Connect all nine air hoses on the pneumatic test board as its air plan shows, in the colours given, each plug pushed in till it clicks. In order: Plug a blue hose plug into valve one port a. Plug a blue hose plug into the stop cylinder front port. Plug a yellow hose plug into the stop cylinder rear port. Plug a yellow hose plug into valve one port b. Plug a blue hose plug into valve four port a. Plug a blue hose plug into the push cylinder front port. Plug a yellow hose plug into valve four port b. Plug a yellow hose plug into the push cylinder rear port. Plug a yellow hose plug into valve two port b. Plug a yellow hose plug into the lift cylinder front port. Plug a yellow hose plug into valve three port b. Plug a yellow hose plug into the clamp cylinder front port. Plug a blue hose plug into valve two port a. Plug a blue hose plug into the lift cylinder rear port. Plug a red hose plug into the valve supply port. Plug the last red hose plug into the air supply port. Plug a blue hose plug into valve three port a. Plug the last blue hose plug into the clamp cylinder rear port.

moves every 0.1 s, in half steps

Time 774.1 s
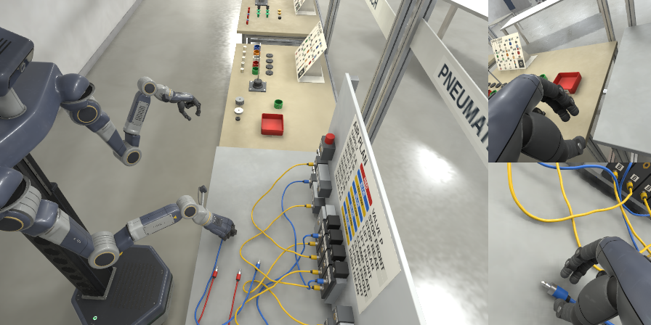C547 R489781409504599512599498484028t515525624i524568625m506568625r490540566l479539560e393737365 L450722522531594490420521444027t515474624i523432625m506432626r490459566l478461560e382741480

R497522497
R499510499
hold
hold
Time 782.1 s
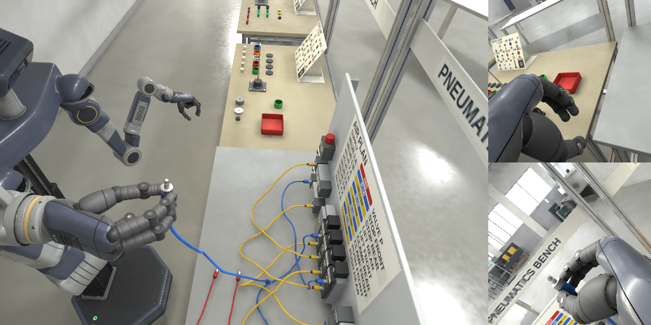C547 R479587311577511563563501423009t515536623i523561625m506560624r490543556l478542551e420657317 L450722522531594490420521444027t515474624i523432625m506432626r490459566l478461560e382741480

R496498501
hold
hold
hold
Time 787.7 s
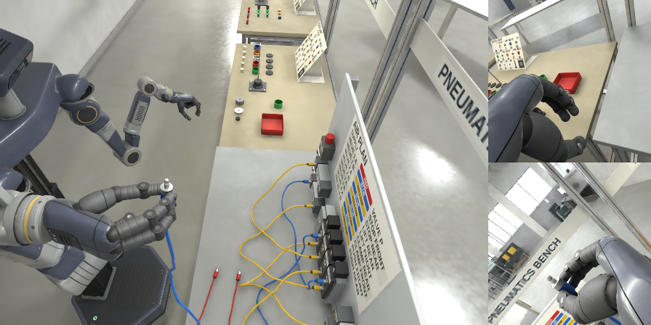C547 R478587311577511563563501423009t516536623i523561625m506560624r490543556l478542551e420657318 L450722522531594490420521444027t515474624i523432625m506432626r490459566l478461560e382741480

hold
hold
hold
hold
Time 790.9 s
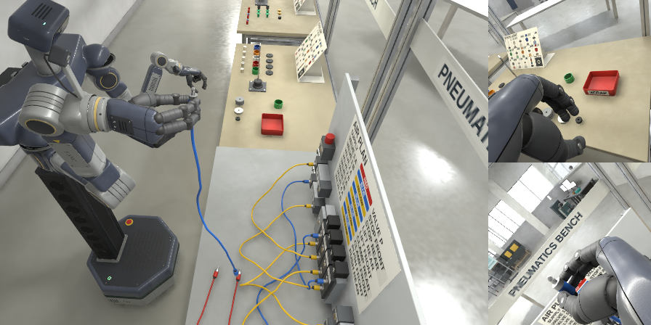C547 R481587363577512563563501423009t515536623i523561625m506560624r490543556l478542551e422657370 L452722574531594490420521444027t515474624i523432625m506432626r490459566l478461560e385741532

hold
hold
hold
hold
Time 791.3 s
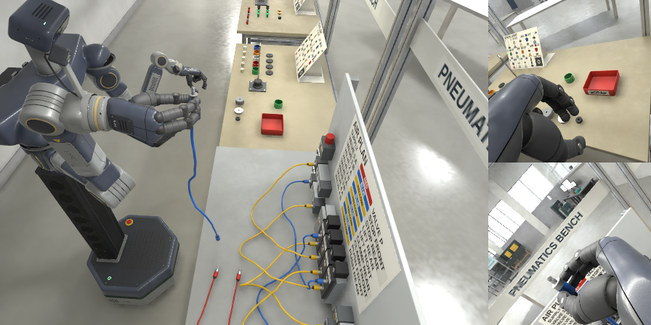C547 R481587363577512563563501423009t515536623i523561625m506560624r490543556l478542551e422657370 L452722574531594490420521444027t515474624i523432625m506432626r490459566l478461560e385741532

hold
hold
hold
hold
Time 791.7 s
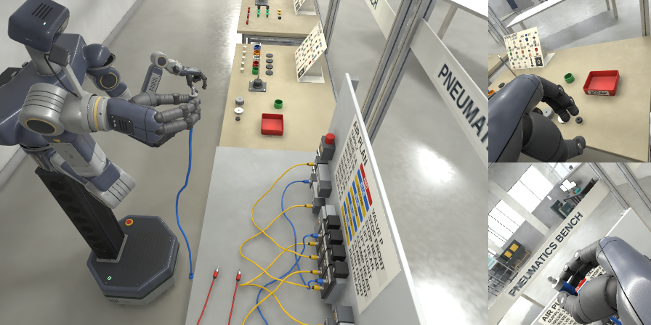C547 R481587363577512563563501423009t515536623i523561625m506560624r490543556l478542551e422657370 L452722574531594490420521444027t515474624i523432625m506432626r490459566l478461560e385741532

hold
hold
hold
hold
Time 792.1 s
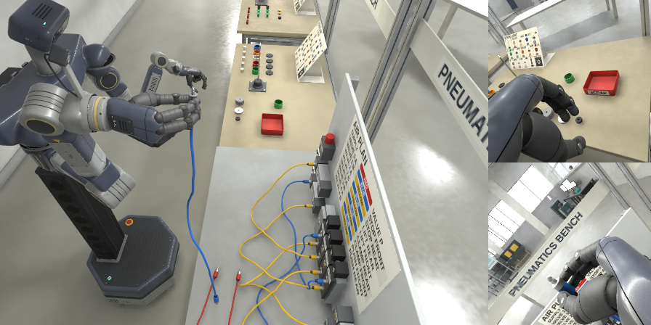C547 R481587363577512563563501423009t515536623i523561625m506560624r490543556l478542551e422657370 L452722574531594490420521444027t515474624i523432625m506432626r490459566l478461560e385741532

Rt503518493m499489494
hold
hold
hold
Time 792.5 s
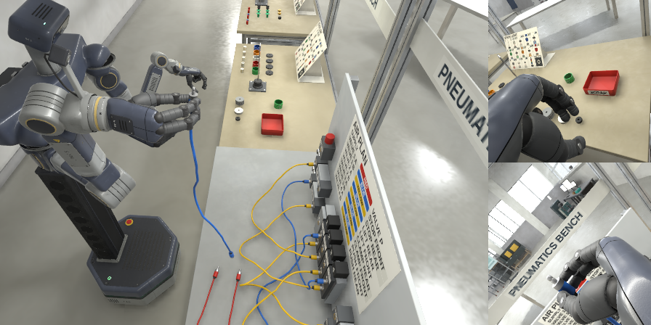C547 R481587363577512563563501423009t516536623i523561625m505560624r490543556l478542551e422657370 L452722574531594490420521444027t515474624i523432625m506432626r490459566l478461560e385741532

hold
hold
R504504538499494499500
R513512578499490499500m500490496
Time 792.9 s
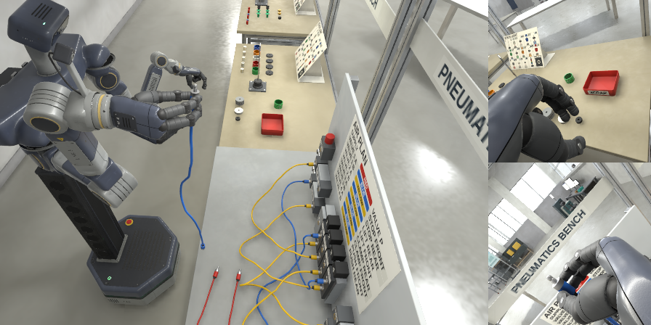C547 R482588368575512565566500425009t516536623i523561625m505560624r490543556l478542551e423658371 L452722574531594490420521444027t515474624i523432625m506432626r490459566l478461560e385741532

R516516597497486500500
R516514600497486500500
R518514599499486499500
R516516597499486499500
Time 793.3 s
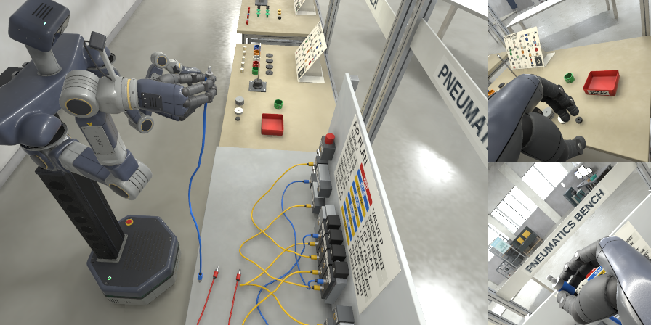C547 R486591388569512571572499430009t516536623i523561625m505560624r490543556l478542551e429663380 L452722575531594490420521444027t515474624i523432625m506432626r490459566l478461560e385741532

R515514596499486499500
R516514595497486500500e516520538
R516516595497486500500
R516516595497484497500
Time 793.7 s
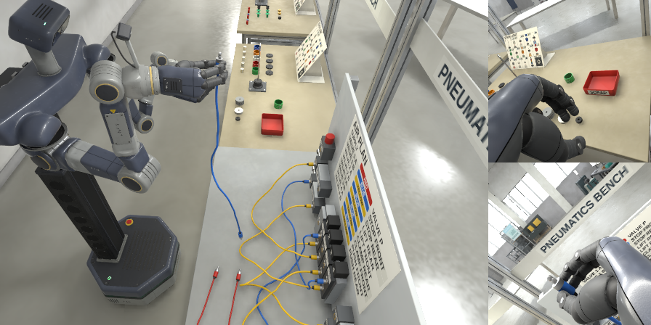C547 R490595409561513578579498438009t516536623i523561625m505560624r490543556l478542551e433667390 L452722574531594490420521444027t515474624i523432625m506432626r490459566l478461560e385741532

R515514596497484497500
R515516596499486499500
R516514595499486499500t501518493m500490495
R516514595499486499500
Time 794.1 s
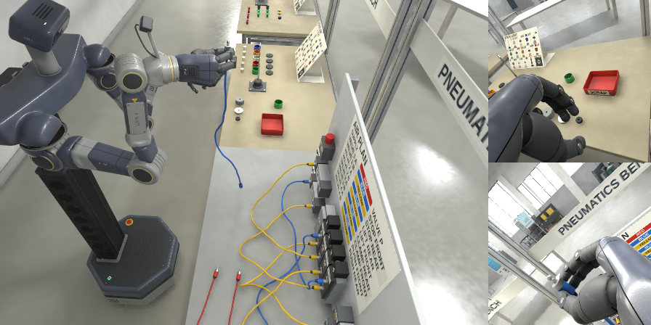C547 R494599433551514585586495449009t515536623i523561625m505560624r490543556l478542551e436671400 L452722575531594490420521444027t515474624i523432625m506432626r490459566l478461560e385741532

R516516595499486499500e504514538
R516516595499486499500
R516516595499486499500
R516516595499486499500
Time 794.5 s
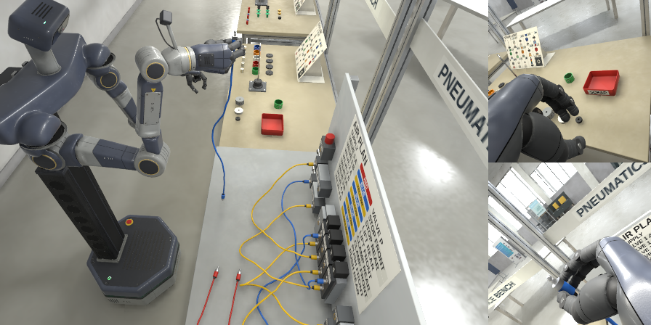C547 R498602452543515589590494457009t515536623i523561624m505560624r490543556l478542551e437673410 L452722575531594490420521444027t515474624i523432625m506432626r490459566l478461560e384741532

R516514595497486497500
R515518593497486497500
R512530588500484497500
R508544575501484496500
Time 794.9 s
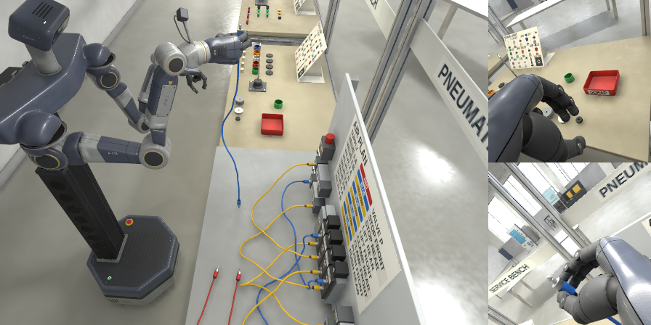C547 R502608476531515594595492469009t515536623i523561624m505560624r490543556l478542551e436676419 L452722575531594490420521444027t515474624i523432625m506432626r490459566l478461560e384741532

R495566537501482493500e492566503
R480582497501482493500e486588480
R473584459503486494500e479594468
R469576441503488494500
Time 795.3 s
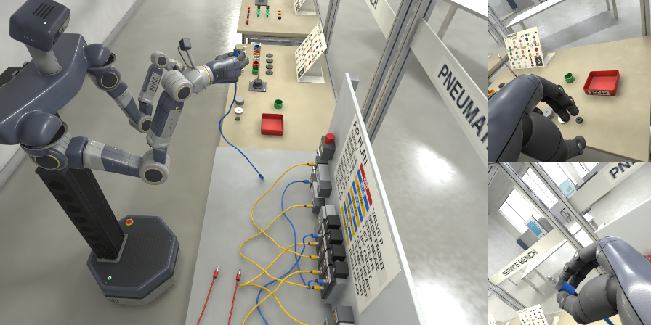C547 R498626474521513597597488480009t515536623i523561624m505560624r490543556l478542551e433693417 L452722575531594490420521444027t515474624i523432625m506432626r490459566l478461560e385741532

R467574434503490494500
R467574434503490494500
R467574437503490494500
R469572435503490494500
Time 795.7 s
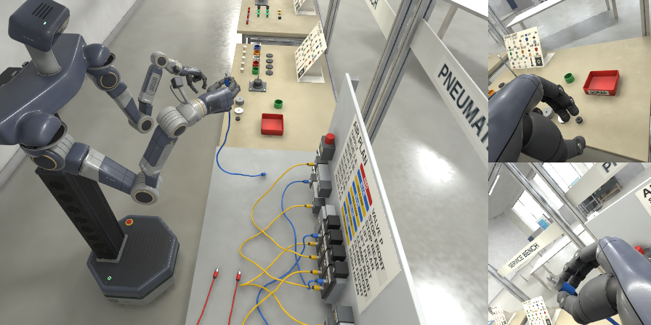C547 R491642461515510598598484487009t515536623i523561624m505560624r490543556l478542551e425711410 L452722575531594490420521444027t515474624i523432625m506432626r490459566l478461560e385741532

R469572435503488497500
R469574435503488497500
R469574435503490494500
R469574435503490494500
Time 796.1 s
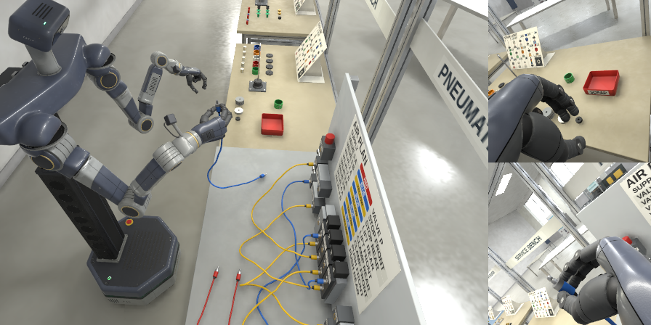C547 R484658447508507599598481493009t515536623i523561624m505560624r490543556l478542551e413725405 L452722575531594490420521444027t515474624i523432625m506432626r490459566l478461560e385741532

R470574437504490496500
R470572437504490496500
R470572437503490494500
R469574438501488496500
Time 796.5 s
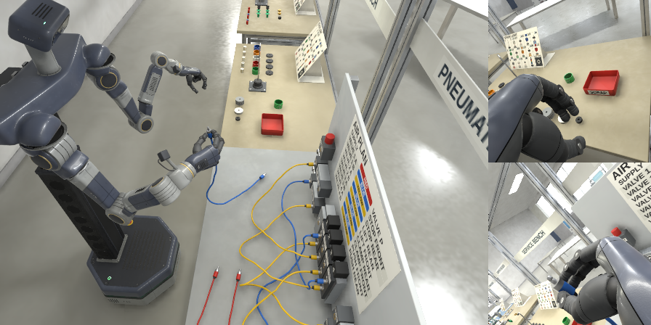C547 R478675434501504600597478500009t515536623i523561624m505560624r490543556l478542551e401733403 L452722575531594490420521444027t515474624i523432625m506432626r490459566l478461560e385741532

R469574438503488497500
R470574437504490496500
R469574438504490496500
R470572439504490496500
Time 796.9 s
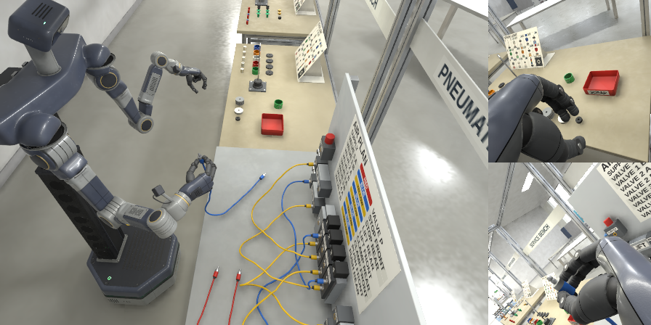C547 R471691420494501600597475506009t515536623i523561624m505560624r490543556l478542551e393737402 L452722575531594490420521444027t515474624i523432625m506432626r490459566l478461560e385741532

R471570441501490496500
R474564446501490496500
R483538466
hold
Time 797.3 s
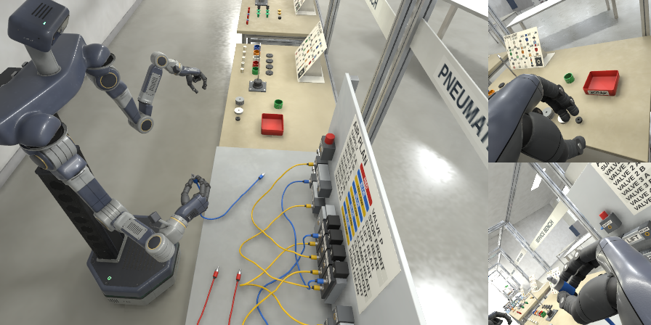C547 R467702411489499599595472511009t515536623i523561624m505560624r490543556l478542551e390738400 L452722574531594490420521444027t515474624i523432625m506432626r490459566l478461560e385741532

hold
hold
hold
hold
R499500499
